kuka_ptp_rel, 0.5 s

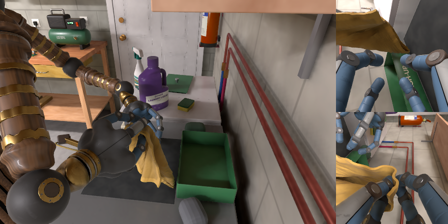R joints -23 97 132 78 129 110 87, 817 -35 282, 17 97 -19, 72 1 69, 0, tips 0 -6 182, 15 5 180, 4 13 182, -10 2 182. L joints 66 39 -92 96 80 -28 2, 794 113 116, 64 -70 -31, -67 -32 -67, 50, tips 0 35 179, 35 0 179, 0 -35 179, -35 0 179. Torso joints 434. Base. Camera 1006 -459 610, -21 82 -52, 97 25 0

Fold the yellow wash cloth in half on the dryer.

R: PTP_REL {A1 2.01, A2 -0.43, A3 0.28, A4 -3.38, A5 0.54, A6 -2.00, A7 1.93}
L: PTP_REL {A1 -8.47, A2 2.48, A3 7.77, A4 -8.38, A5 16.98, A6 -6.88, A7 -16.34}
L: GRIP(55.8)
L: SET_thumb({thumb_x 0.0, thumb_y 3.2, thumb_z 0.1})
L: SET_index({index_x 2.7, index_y 0.4, index_z 0.1})
L: SET_middle({middle_x 0.0, middle_y -3.3, middle_z 0.1})
L: SET_ring({ring_x -3.1, ring_y 0.0, ring_z 0.0})
